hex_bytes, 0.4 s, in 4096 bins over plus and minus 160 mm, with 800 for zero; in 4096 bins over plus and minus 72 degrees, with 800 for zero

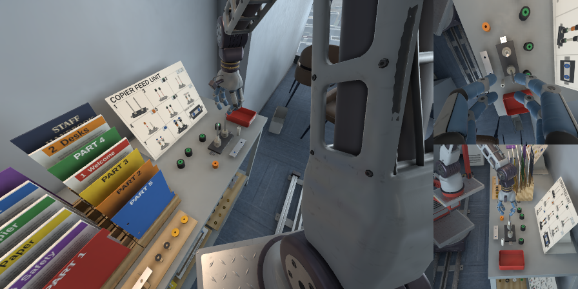R 43 369 546, 0 100 2, -72 -1 69, 29, tips 18 -22 146, 18 23 146, -18 23 147, -18 -23 146. Head -9 47. Camera 574, 0 73 68, 100 0 0

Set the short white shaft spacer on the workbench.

967817BD3803801858C3E800800800800800800800800800800800800800800
